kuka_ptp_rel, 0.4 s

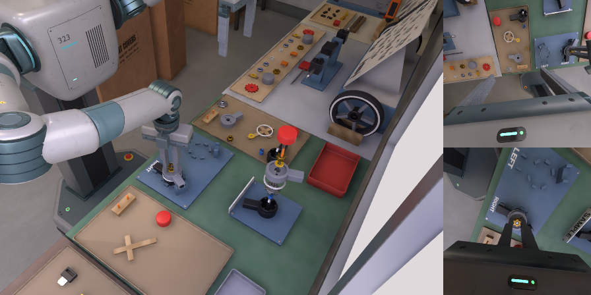R joints 103 25 -108 118 -86 73 161, 498 -69 876, 0 0 -100, 94 33 0, 21. L joints 128 48 -100 112 119 -98 63, 498 257 1134, 0 0 -100, 0 -100 0, 128. Torso joints 636. Base. Camera 941 -518 1642, -35 58 -74, 83 55 4

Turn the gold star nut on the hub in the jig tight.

R: PTP_REL {A1 0.05, A2 0.03, A3 0.09, A4 0.05, A5 0.09, A6 0.07, A7 0.30}
R: GRIP(35.9)
